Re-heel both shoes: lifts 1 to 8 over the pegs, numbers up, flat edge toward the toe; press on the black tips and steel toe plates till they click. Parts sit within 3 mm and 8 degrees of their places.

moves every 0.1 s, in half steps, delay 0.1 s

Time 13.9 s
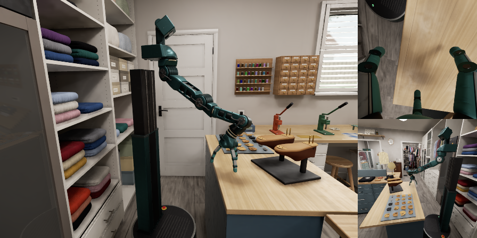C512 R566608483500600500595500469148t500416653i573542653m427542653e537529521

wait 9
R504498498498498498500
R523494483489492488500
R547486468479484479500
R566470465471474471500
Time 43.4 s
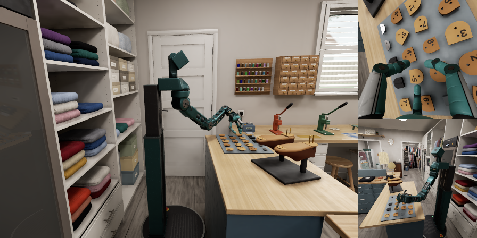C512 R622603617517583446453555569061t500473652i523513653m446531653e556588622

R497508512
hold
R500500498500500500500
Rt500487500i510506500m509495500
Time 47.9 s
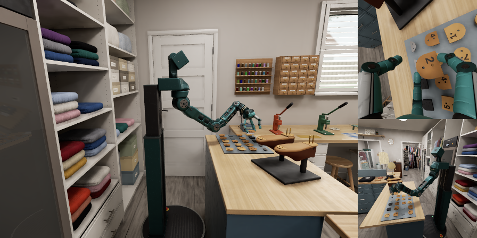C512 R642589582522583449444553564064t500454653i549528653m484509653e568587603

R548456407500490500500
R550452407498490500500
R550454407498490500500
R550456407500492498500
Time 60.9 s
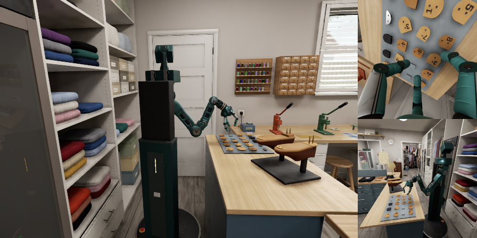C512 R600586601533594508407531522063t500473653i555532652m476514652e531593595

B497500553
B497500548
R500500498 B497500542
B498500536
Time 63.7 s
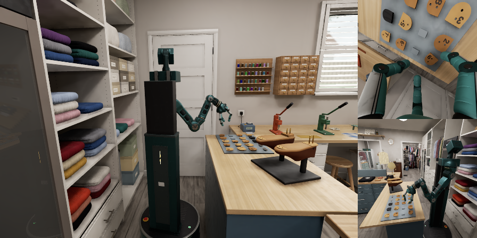C512 R601585636533594509407531520063t500473653i555532652m476514652e531593631

B505500432
R500500498500502500500 B505499427
B505499423
B505499420
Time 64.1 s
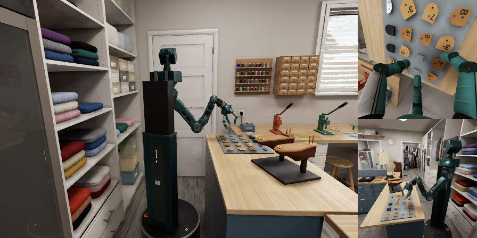C512 R606586612534594502413530539063t500473653i555532652m476514652e536593621

B505499418
B506499416
B506499414
B506499413
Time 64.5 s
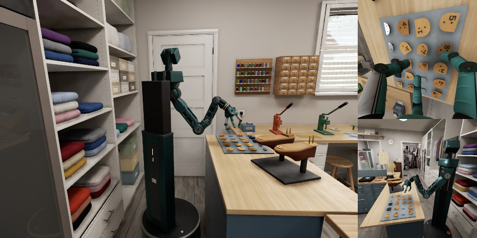C512 R605586582533594494425530559063t500473653i555532652m476514652e539593609

B505499413
B505499413
B506499414
B506499415
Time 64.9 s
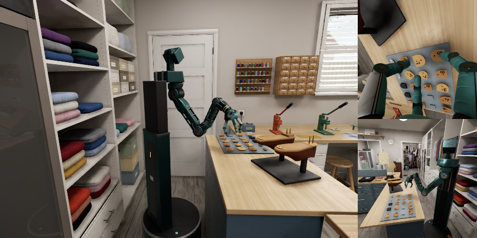C512 R596586552531594486443530576063t500473653i555532652m476514652e539593595

B505499418
B505499420
B505499421
B505499426
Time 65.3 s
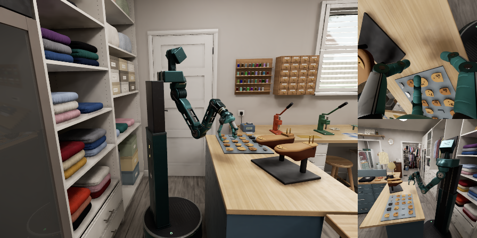C512 R582586527526594479463530588063t500473653i555532652m476514652e536593581

B504499430
B504499435
B504499439
B503499445
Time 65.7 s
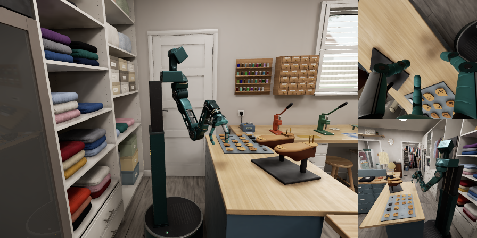C512 R567586511522594474479530593063t500473653i555532652m476514652e531593571

B503499451
R502500501 B502499456
B502499463
B502499469
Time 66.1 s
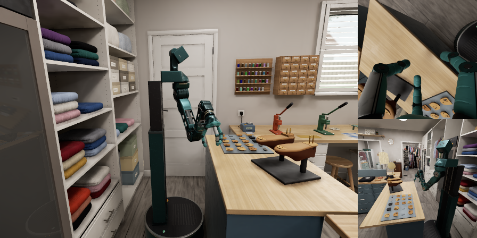C512 R552586500518594471493530595063t500473653i555532652m476514652e526593565

B502499476
B501499483
R501500502500498500500 B500499491
hold
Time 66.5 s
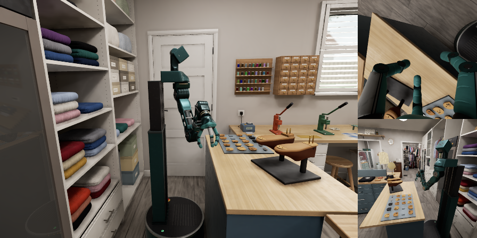C512 R545586495516594470500530595063t500473653i555532652m476514652e524593562

hold
hold
hold
Rt500498500i485491500m487507501 B500500500
Rm482510503
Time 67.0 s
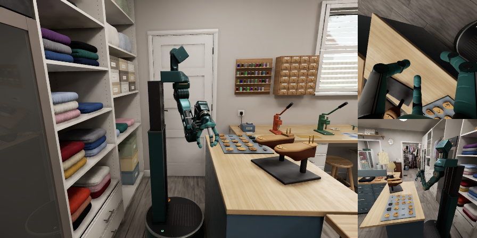C512 R544586495516594470500530595063t500473653i555532652m476514652e523593562

Rm482510503
Rm482511501
Rm484509499
Rm485509498
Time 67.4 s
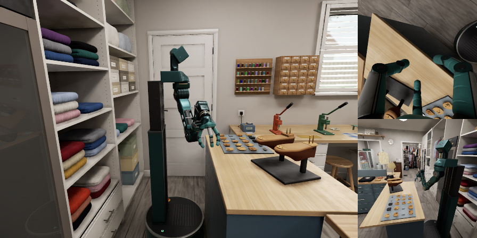C512 R544586495516594470500530595067t500471653i541524652m457525655e523593562

hold
hold
hold
R524506522505498505500
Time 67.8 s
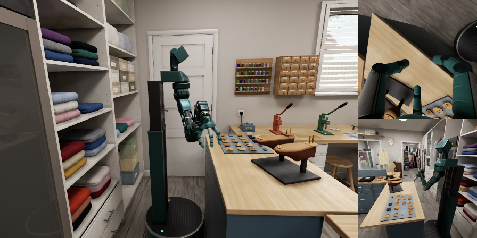C512 R544586495516594470500530595077t500471653i541523652m444533653e523593562

R547514545510494512500
R567520564514492520500
R578524573517490524500
R580524571520488529500
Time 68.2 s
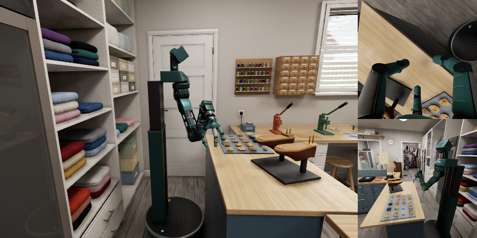C512 R552588503509597476494524597078t500471653i541523652m443533653e530593565

R577522567520486529500
R579520559520484531500
R582518553518482531500
R587520550516482530500
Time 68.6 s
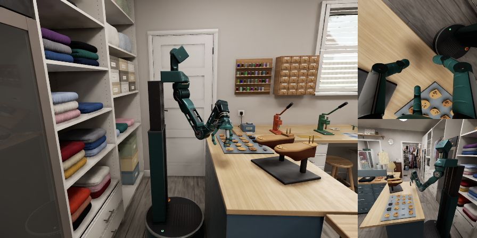C512 R569593518489599490481508598078t500471653i541523652m442533653e543590570

R589522551514482530500
R588526555516482530500
R585528558518482529500
R578532565522484528500
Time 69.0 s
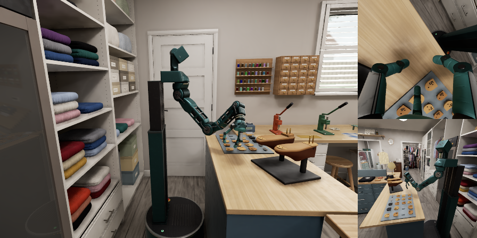C512 R584597527470595497470493595078t500471653i541523652m442533653e557583575

R574532572523488526500
R566530580524492528500
R559526583524494528500
R546518580521498525500
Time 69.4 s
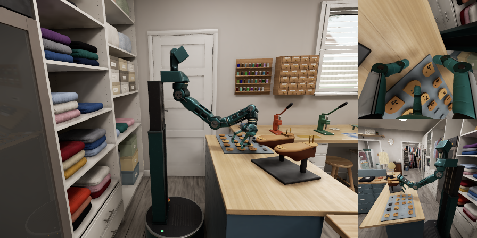C512 R602604544448585509464469588078t500471653i541523652m442533653e569573580

R530510566516502520500
R514506540510502512500
R503502513
hold
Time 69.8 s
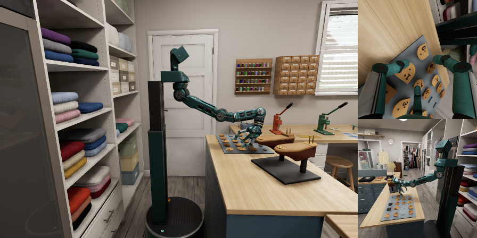C512 R608606558435574519470453583078t500471653i541523652m442533653e578561584

hold
hold
hold
R500526502
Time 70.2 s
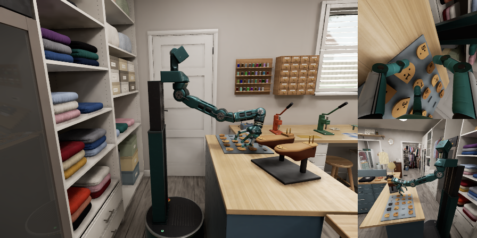C512 R608606558436574519470453583078t500471653i541523652m442533653e578561584

R500548502
R498546502
R500530500
R500516500
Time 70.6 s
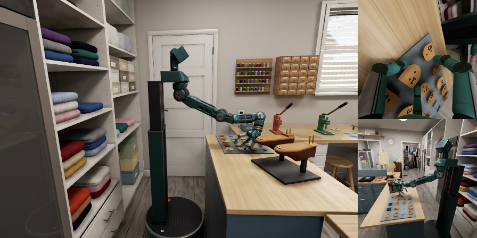C512 R608613558436574519470453583078t500471653i541523652m442533653e578562584

hold
hold
Rt500500501m506497499
Rt500513500
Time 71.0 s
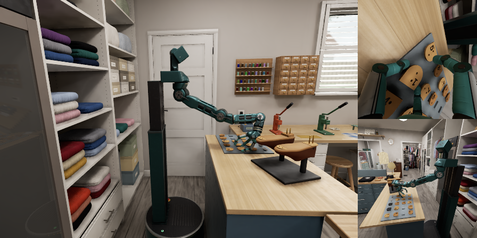C512 R608615558436574519470453583077t500472652i541523652m443533653e578562584

Rt500513500
R500500502502500500500m502499500
Rt500506499m504498501
Rm508495501
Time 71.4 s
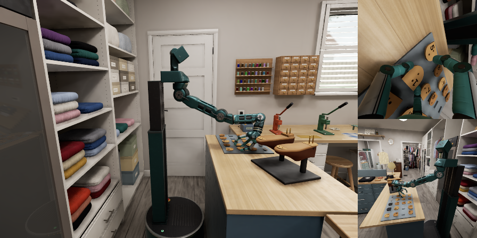C512 R608616558436574519470453583069t500482653i541523652m444532652e578562584

Rm512493501
Rm516491501
Rm517490500
Rt500504499m518489500
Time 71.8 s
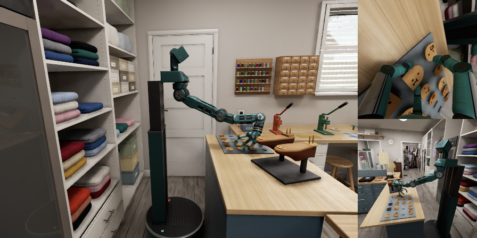C512 R608615558436574519470452583068t500481654i541523652m446531653e578562584

hold
hold
R494472490498502498500
R489446477497502495500
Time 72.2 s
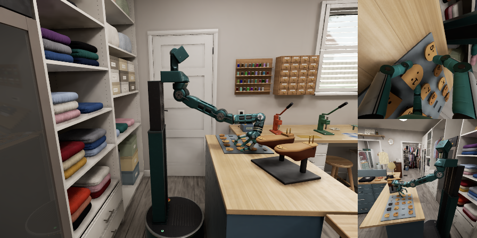C512 R608615558436574519470452583068t500479655i541523652m448530653e578562584

R475442445490504490500
R465452418485504486500
R456458406481506483500
R454458405479510483500
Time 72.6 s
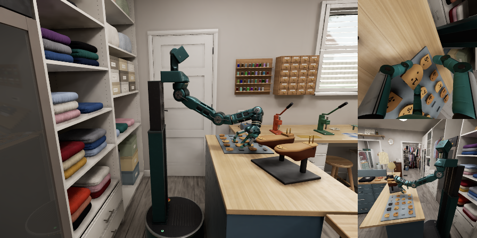C512 R603604545443581515469462587068t500479655i541523652m448530653e573567580

R450456411479514483500
R446452414479514483500
R440450419479518483500
R438450422478520481500
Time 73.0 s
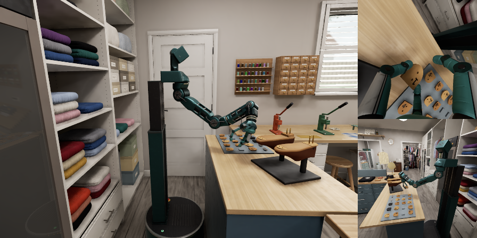C512 R592594526456589507474480594068t500479655i541523652m448530653e566571572

R434450428478522481500
R433452432480524481500
R434452438480526479500
R435456442480524479500
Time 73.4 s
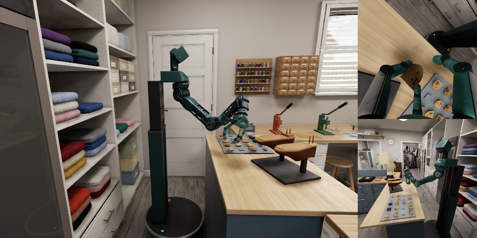C512 R579584511470595499489497599068t500479655i541523652m448530653e559573563

R436458449480524479500
R437460451480524479500
R437460451478524479500
R439460451478522479500
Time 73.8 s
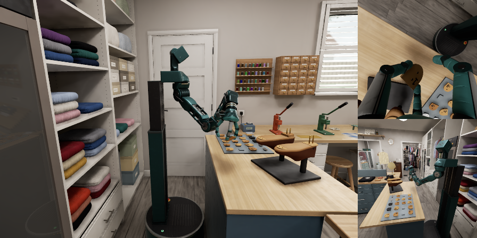C512 R566576500485598489508512599068t500479655i541523652m448530653e551573556

R438460455476520478500
R438458457476520478500
R435460463476520478500
R432458464476522480500
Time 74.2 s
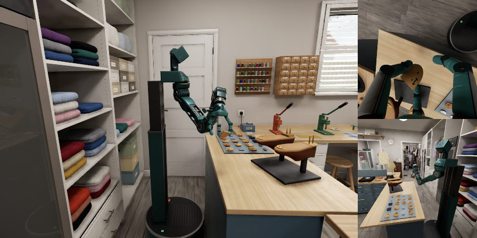C512 R555568491497597476523525594068t500479655i541523652m448530653e543573550

R429458470476522480500
R426456475476520478500
R420454482476520478500
R415450487478522479500
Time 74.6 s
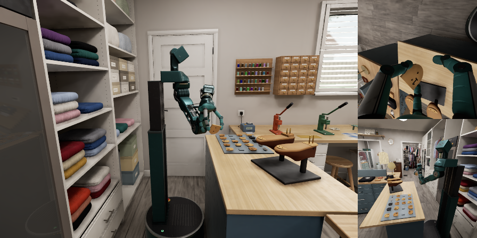C512 R540559484506591459542535584068t500479655i541523652m448530653e534574546

R409446494478520481500
R409446502478520481500
R418450510481516483500
R433458514486512489500
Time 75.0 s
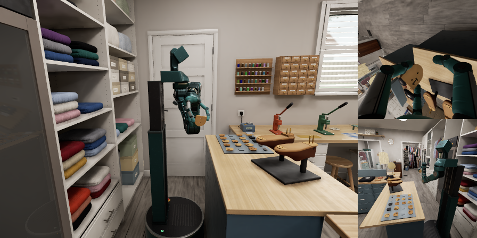C512 R519546482513580441561540568068t500479655i541523652m448530653e522573541

R461476510493506494500
hold
hold
hold
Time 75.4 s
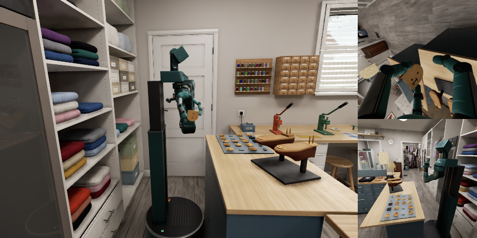C512 R512542484514577437565541564068t500479655i541523652m448530653e515571538

hold
R500498500
R500488500e500488500
R500472500e500472500
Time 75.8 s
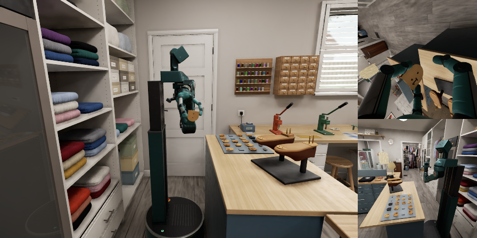C512 R513542484513577437565541564068t500479655i541523652m448530653e515571538

R500458500e500458500
R500454502e500454498
R500456502e500456498
R500464500e500464502
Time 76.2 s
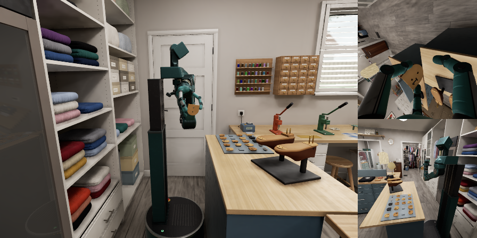C512 R513533484513577437565541564068t500479655i541523652m448530653e515563538

R500480500e499480504
R500496500
hold
hold
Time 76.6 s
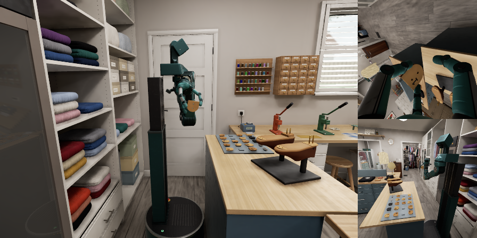C512 R513529484513577437565541564068t500479655i541523652m448530653e515558538

hold
hold
B500500497
B500500492
B499500484
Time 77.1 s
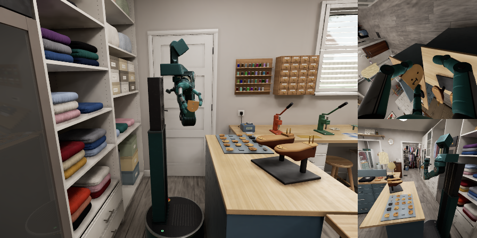C512 R512529483513577437565541564068t500479655i541523652m448530653e515558538

B498500477
B498500470
R496500499 B498500464
B497500457
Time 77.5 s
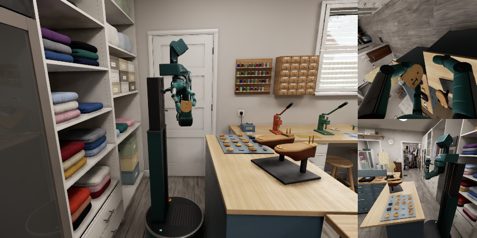C512 R502529482509577436570541559068t500479655i541523652m448530653e510558537

B496500450
B496500445
B496500440
R498498502500502500500 B496500435
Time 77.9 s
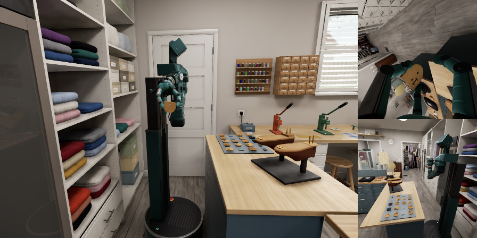C512 R481529481499577436577541548068t500479655i541523652m448530653e498558534

B495500430
B495500426
R498500500 B495500423
B495500419
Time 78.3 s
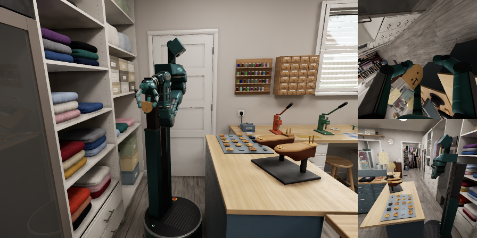C512 R453529485485577438586541530068t500479655i541523652m448530653e481558533

B494500416
B494500414
B494500413
B494500412
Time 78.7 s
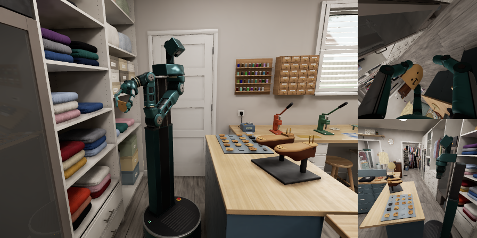C512 R425529495473577442590541511068t500479655i541523652m448530653e460558537

B494500412
B494500411
B494500413
B494500413
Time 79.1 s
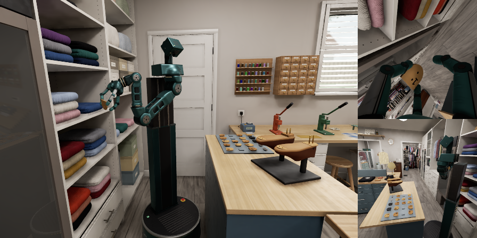C512 R391529517457577452590541485068t500479655i541523652m448530653e440558546

B494500417
B494500419
B494500423
B495500426
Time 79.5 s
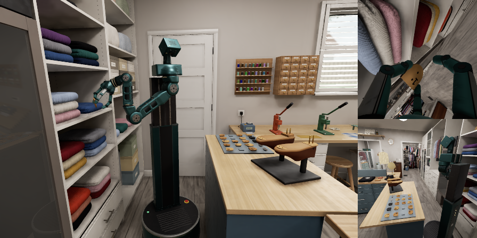C512 R370529543447577464584541464068t500479655i541523652m448530653e423558560

B495500430
B495500435
B496500441
B496500446
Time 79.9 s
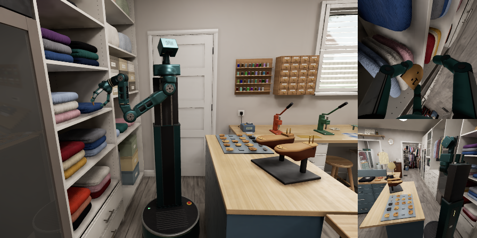C512 R357529568441577475575541448068t500479655i541523652m448530653e412558574

R503500499 B496500453
B497500459
B498500465
R501500498 B498500472
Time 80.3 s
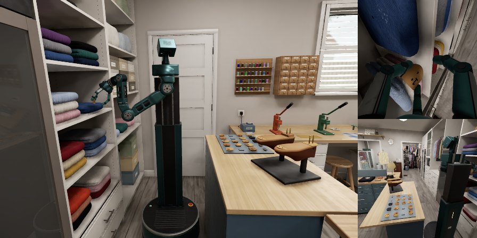C512 R351529586438577483567541439068t500479655i541523652m448530653e406558585

R501500496 B498500480
B499500487
R500498498 B499500493
B504500498
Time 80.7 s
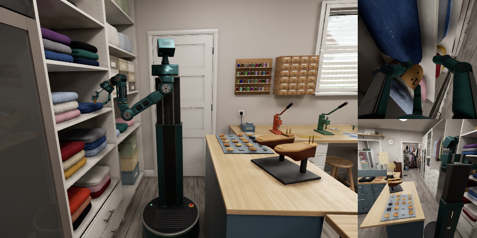C512 R349530593437577487564541435068t500479655i541523652m448530653e404558590

B513500501
R501500496500498500500 B526500502
B538500503
B549500503
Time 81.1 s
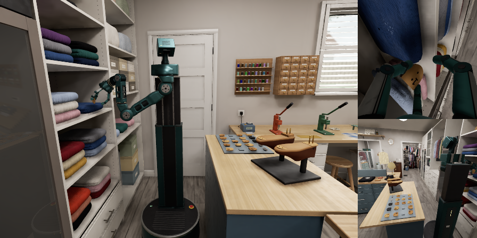C512 R349529590437577486564541435068t500479655i541523652m448530653e403558585

B558500503
B563500502
R500500498 B566500502
B566500501
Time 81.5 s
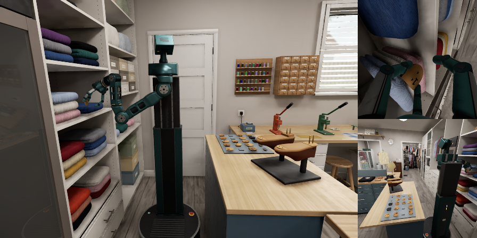C512 R348529561437577486564541435068t500479655i541523652m448530653e402558562

B564500501
B560500501
B553500501
B543500501
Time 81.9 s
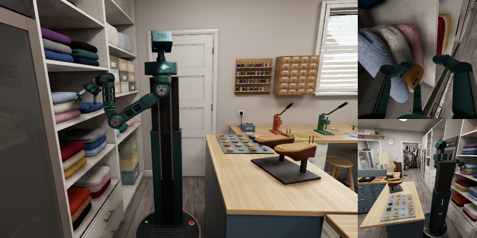C512 R346529534437577486564541436068t500479655i541523652m448530653e401558535

B532500500
B520500500
B508500500
B502500499
